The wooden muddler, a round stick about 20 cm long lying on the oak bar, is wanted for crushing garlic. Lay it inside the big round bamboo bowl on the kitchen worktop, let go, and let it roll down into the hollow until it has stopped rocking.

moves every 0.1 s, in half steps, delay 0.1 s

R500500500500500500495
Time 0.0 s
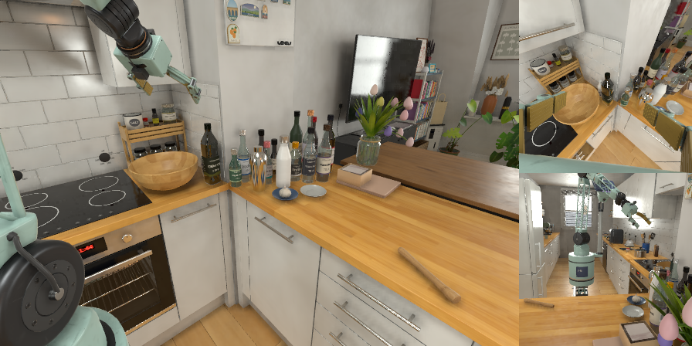C523 R423526488510565575596514476176e412407325

R510504493
R528510484502498499489
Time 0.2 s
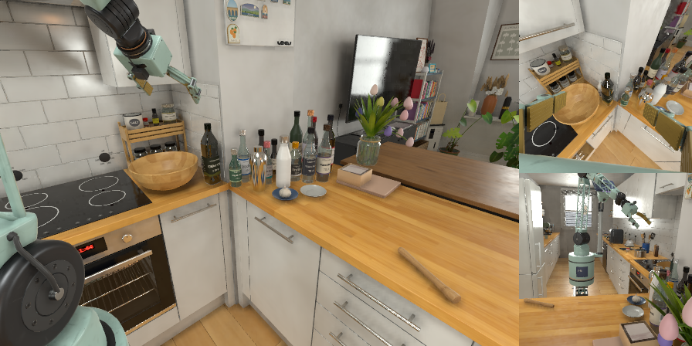C523 R424526487510565575596513476172e412407325

R550516474500496497500
R569522462500494497495
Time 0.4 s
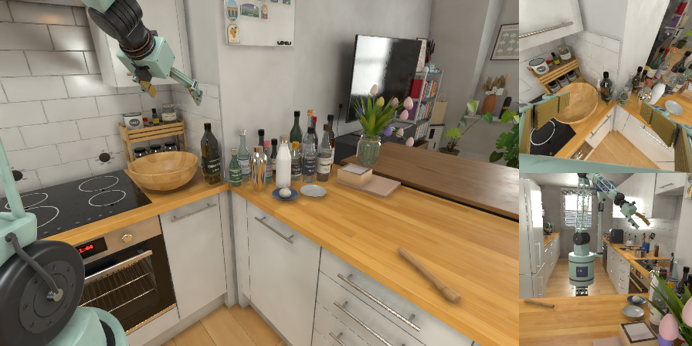C523 R429528485509565576597513478165e413407323

R580530454499494496500
R589530453499496496500
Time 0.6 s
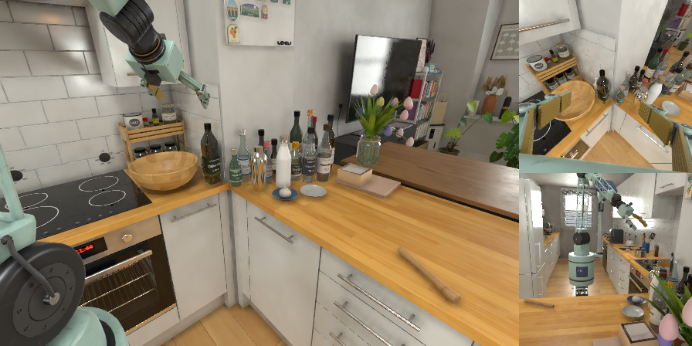C523 R437531480507564576597512481160e413407322

R591532452498498497494
R591534452496498495500
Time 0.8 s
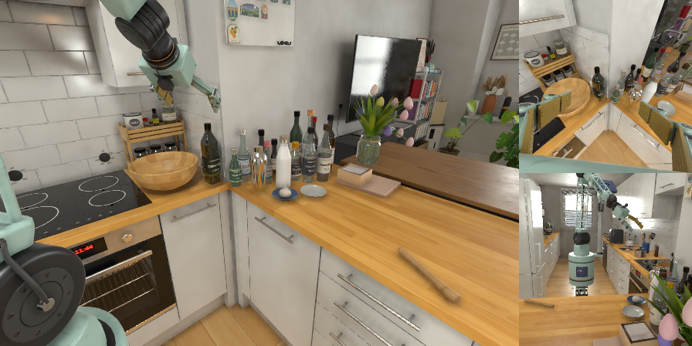C523 R446534475506564577598511483154e414407322

R592534450496498495495
R589536453495500496500
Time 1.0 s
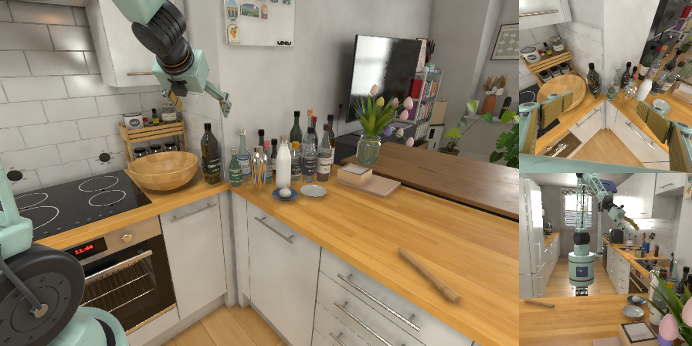C523 R456538470505564576598510485149e416407323

R592534453494500495495
R592532453494500495500
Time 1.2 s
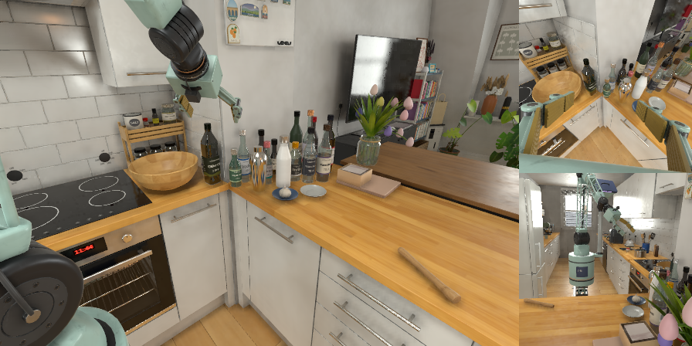C523 R465541465504565576599509486144e418407324

R592534453494500495495
R594538452493500497500
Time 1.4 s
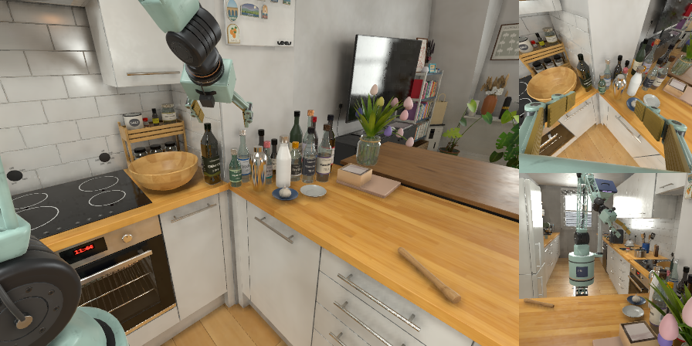C523 R475544460504566575599508488138e421408327

R594538449493498497494
R597538450492498496500
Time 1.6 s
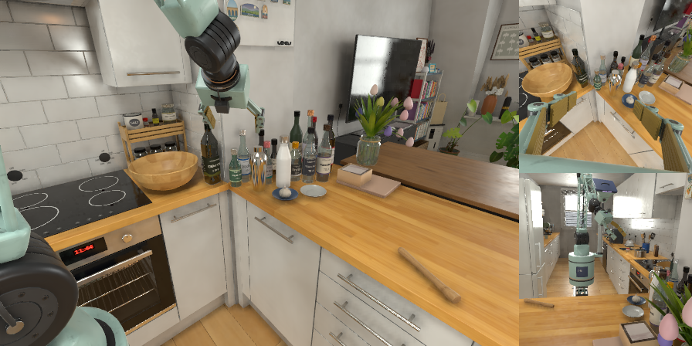C523 R484548455502567574599508490132e426408330

R595536451492498496495
R596538452493498497500
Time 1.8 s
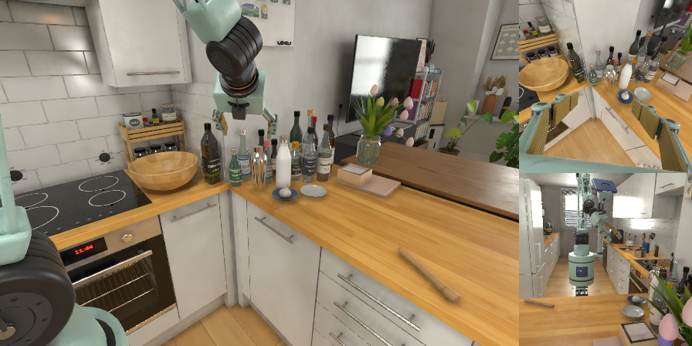C523 R494552449501568573599507491127e433409332

R596538452493496497495
R596538452493496497500
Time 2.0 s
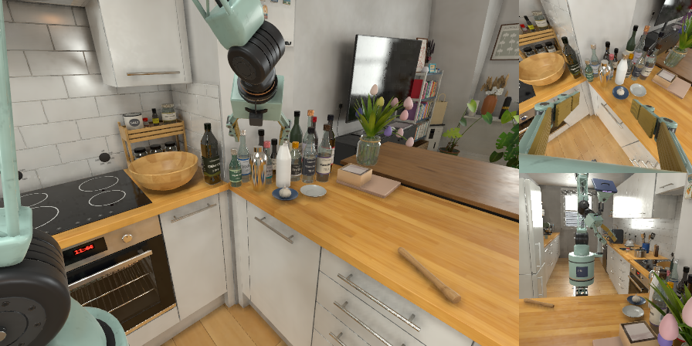C523 R504556444500569572600507494122e440411335

R596538452493496497494
R598540451495496496500
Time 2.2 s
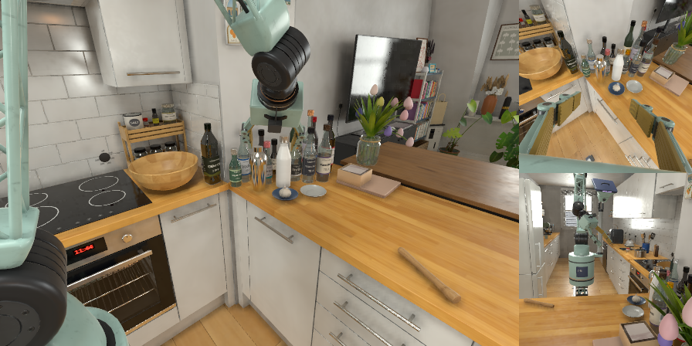C523 R514559439498570571600507496116e448413336

R598540451495496496495
R596538452495496496500
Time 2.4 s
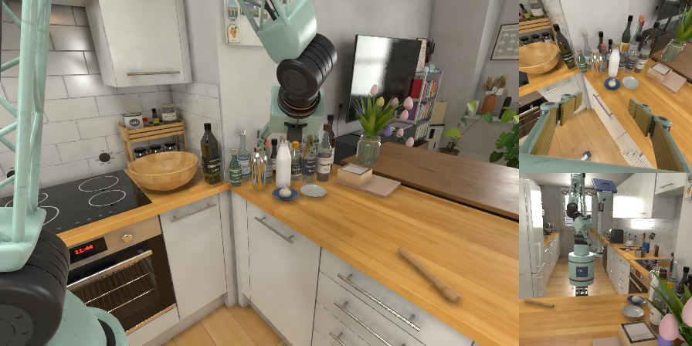C523 R524563434497571570600506498111e458415337

R596538452496494498495
R598540454496494498500
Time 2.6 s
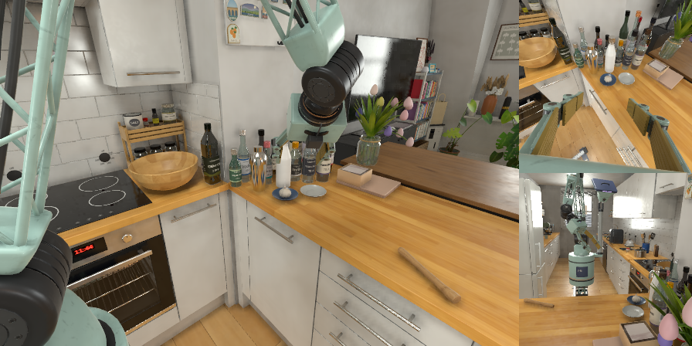C523 R534567429495572570600506501106e467418338

R598542454496494498495
R595540454495496496500
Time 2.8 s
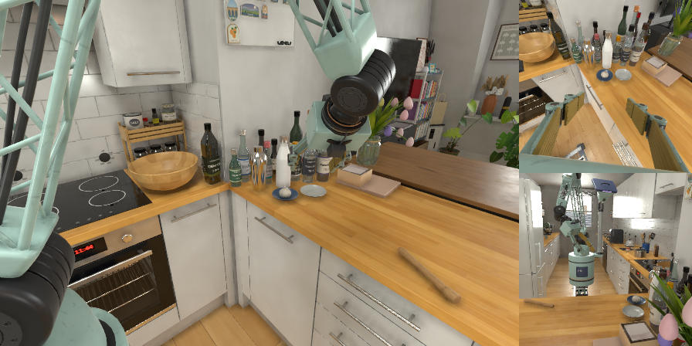C523 R544571424492572569600507504101e477422338

R596540452496496495494
R595540454498496497500
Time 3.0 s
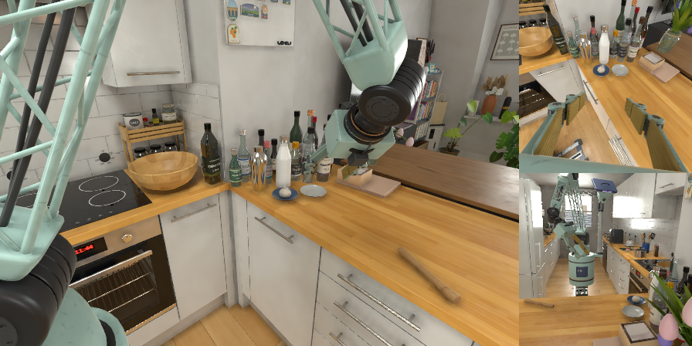C523 R554575418491573568600506506094e486426337

R596542455498496497495
R596542455498496497500
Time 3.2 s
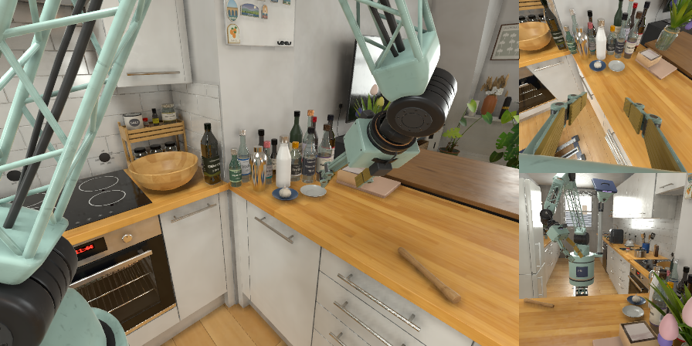C523 R564580413490573567599506509089e495431336

R595542454496496495495
R595544454496496495500
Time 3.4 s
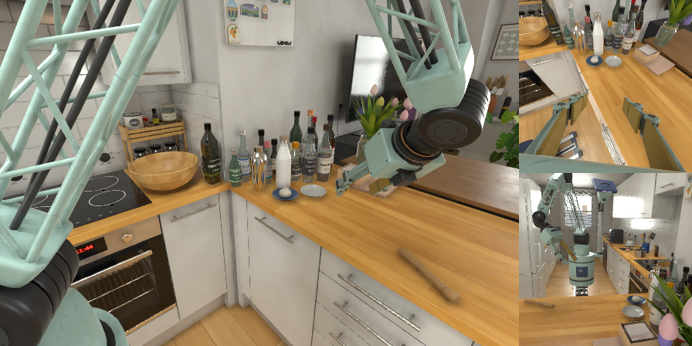C523 R573584408488574566599505511084e503436334

R594544456498496494494
R596546458498496494500
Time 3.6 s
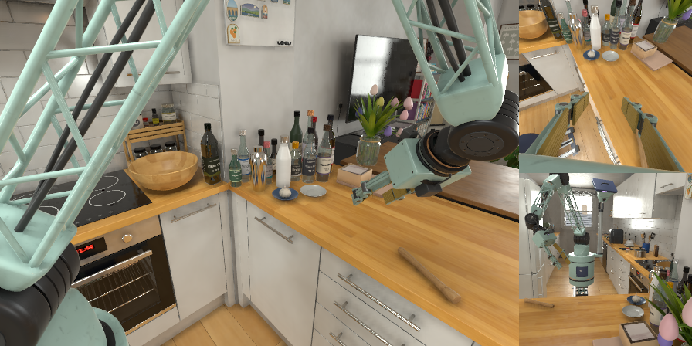C523 R583589404487574566599505514078e512442332

R596548458498496494495
R594548459498498494500
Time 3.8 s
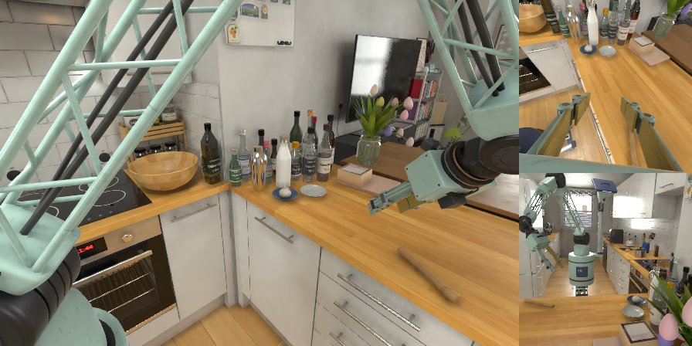C523 R593594399486575565599504516073e520449331

R594548459498498494495
R592552460498498494500
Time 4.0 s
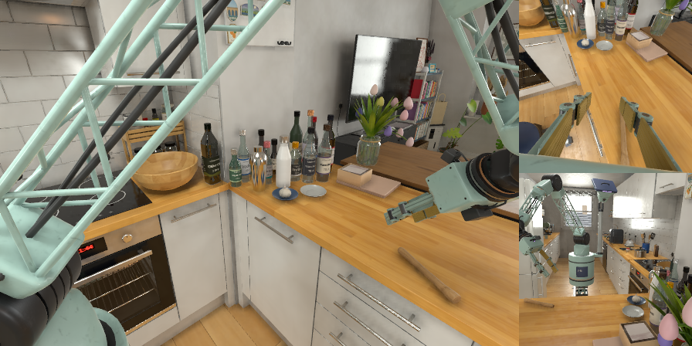C523 R602598394486575564598503518068e527456329

R593556462498498494494
R591560466497498492500
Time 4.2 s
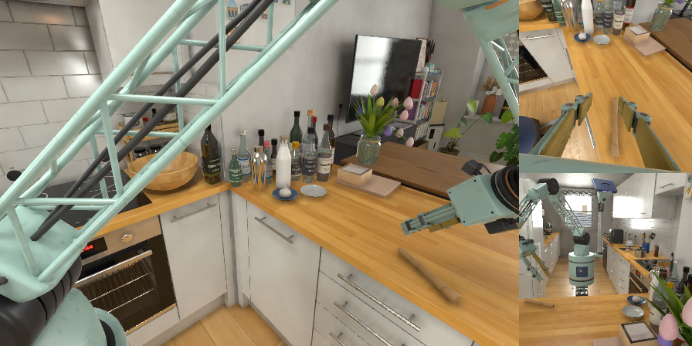C523 R612604390485576563598503520062e535464327

R588560471497498492500
R578564481498498494500
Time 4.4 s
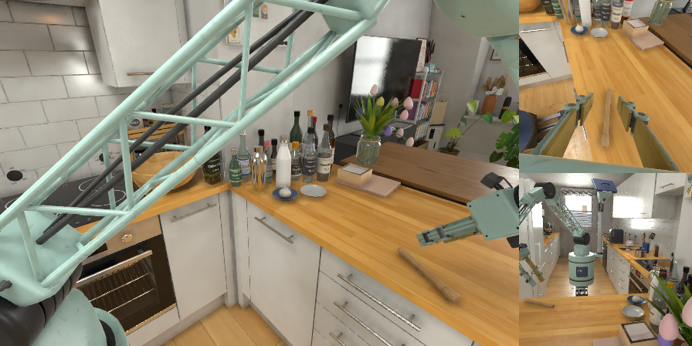C523 R621610387485577562598501522062e542472325

R560564491499498496500
R538556505499498496500
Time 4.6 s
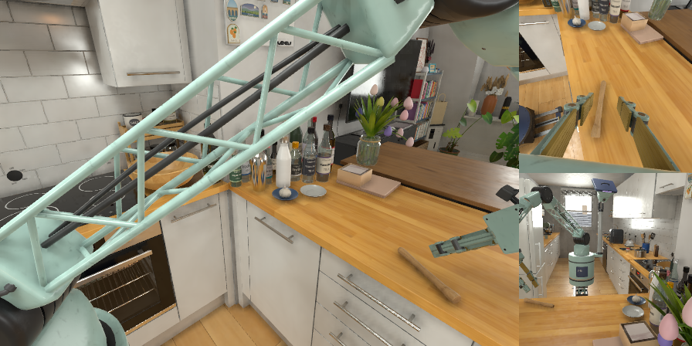C523 R628617385484577562597502524062e548480325

R520540510499498496500
R505520511
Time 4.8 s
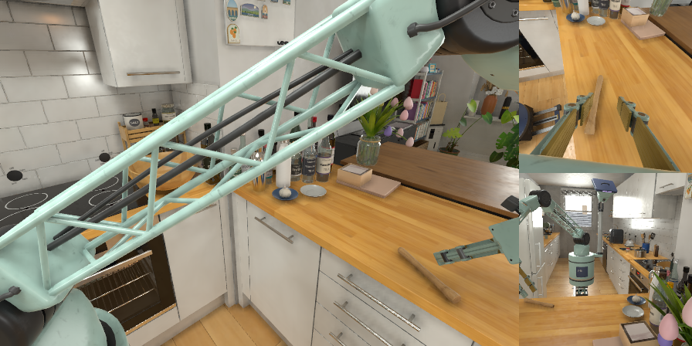C523 R630622386483577561597501525062e551485326

hold
hold
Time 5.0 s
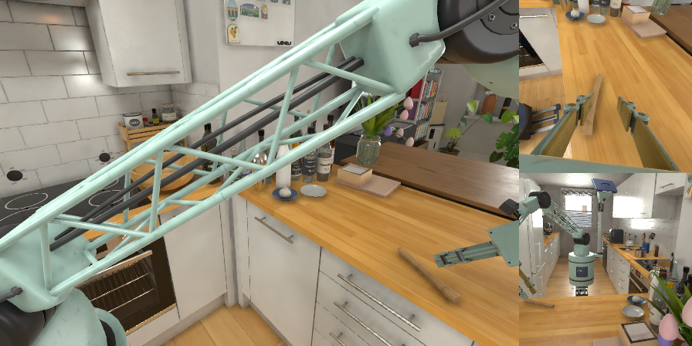C523 R630623386484577561597501525062e551485326

R501500502
hold
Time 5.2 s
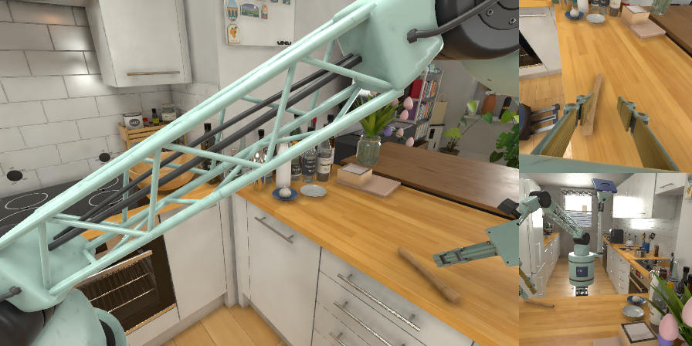C523 R630623386484578561597500525062e550485326

hold
R501498502
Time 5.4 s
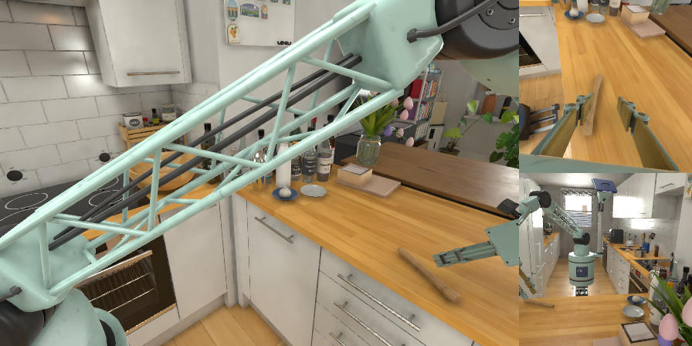C523 R630623386484578561597500525062e550485326

hold
R501500502
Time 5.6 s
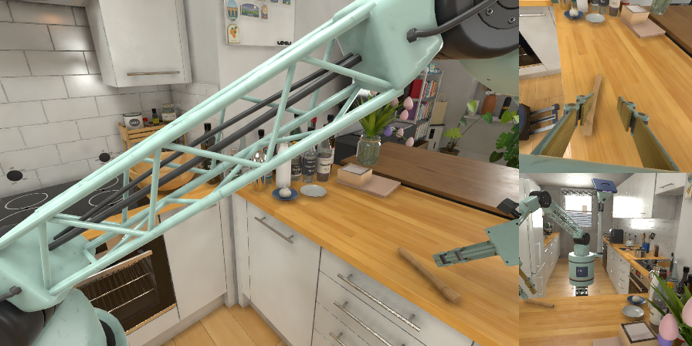C523 R630622386484578561597500525062e550485326

hold
hold
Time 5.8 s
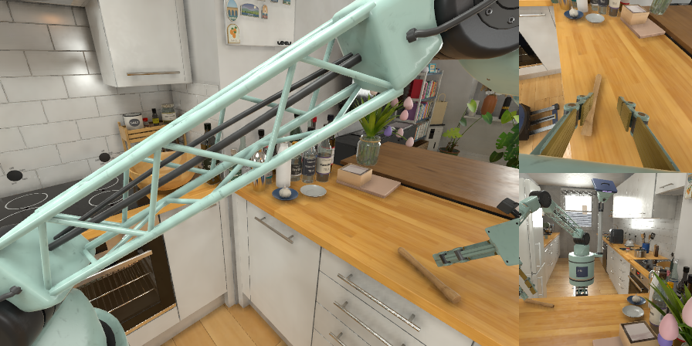C523 R630623386484578561597500525062e550485326

R487500507
R473502514500502500500
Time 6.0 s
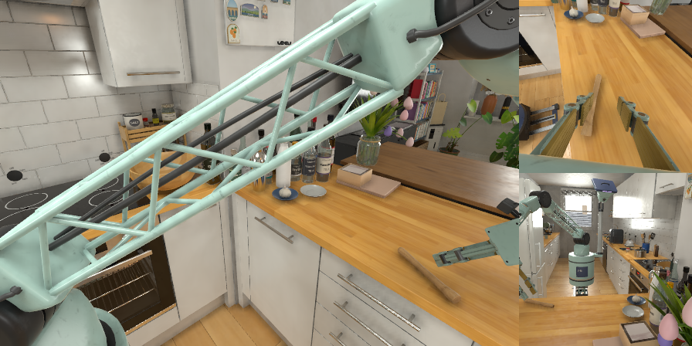C523 R629623387484578561597500525062e550484326

R459508522
R456518524498502501500
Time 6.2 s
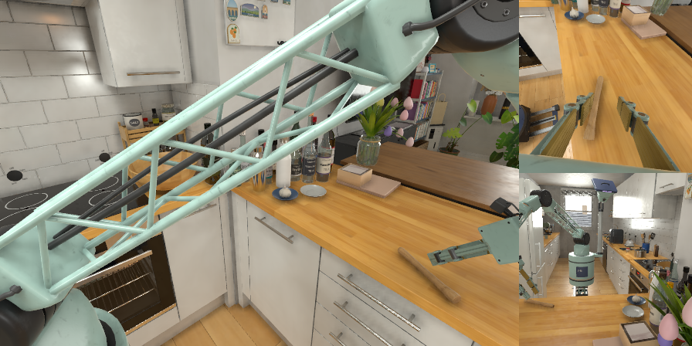C523 R625623389485577562597500524062e548482328

R464534519498502501500
R478548514498502501484
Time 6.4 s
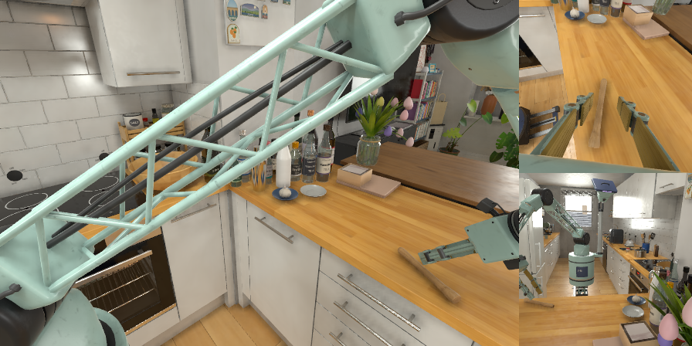C523 R621626392486578561597500523062e547481329

R489550505498502501500
R495544504500502500460
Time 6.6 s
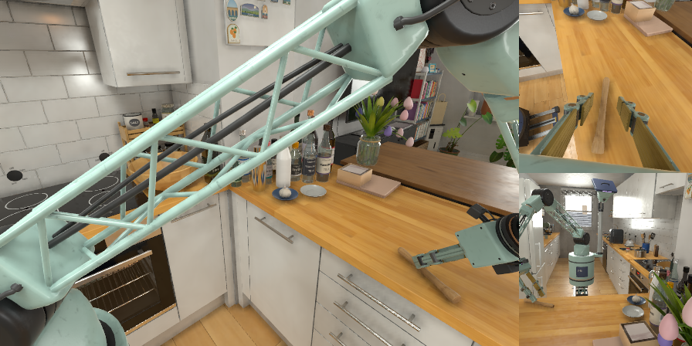C523 R620632392486578561598500522050e549483330

R498532501500500500460
R499522498499500498464
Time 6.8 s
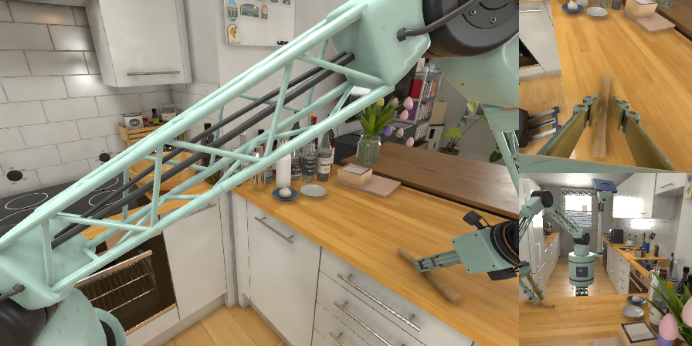C523 R620636392486578561598500522021e550485330

R500512500
hold
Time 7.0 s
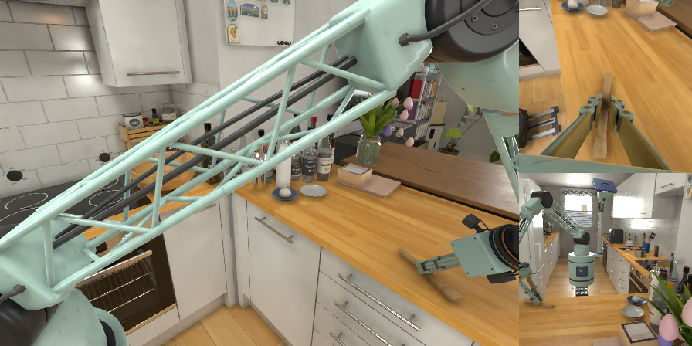C523 R620636392487578561598499522017e550485330

hold
R494488505
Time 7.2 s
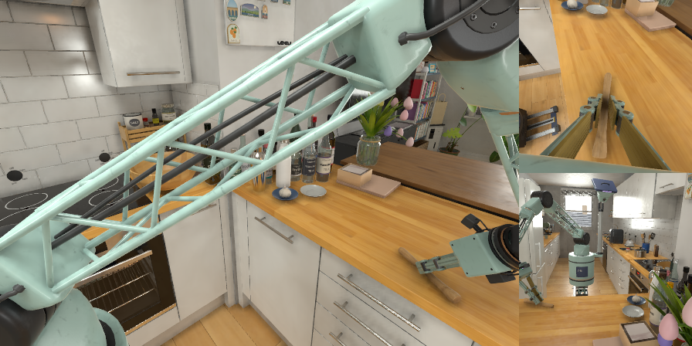C523 R620636392487578561598500522017e550485330

R484466509
R466440522499500498500
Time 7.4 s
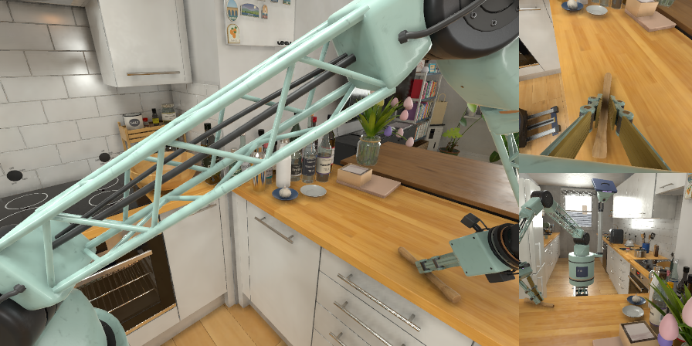C523 R618634393487578561598500521017e548482331

R451428531
R430432543
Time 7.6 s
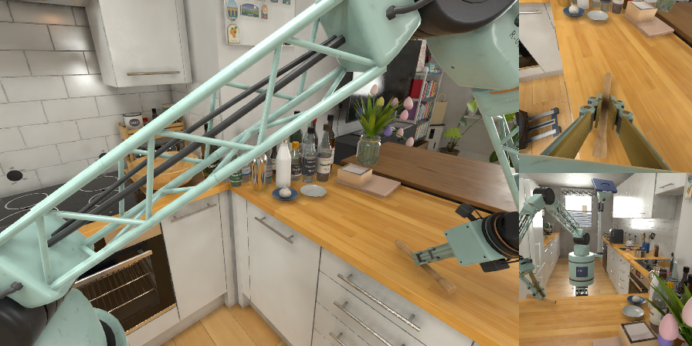C523 R614626396488578561598498521017e543475333

R419436551500496503500
R412444556
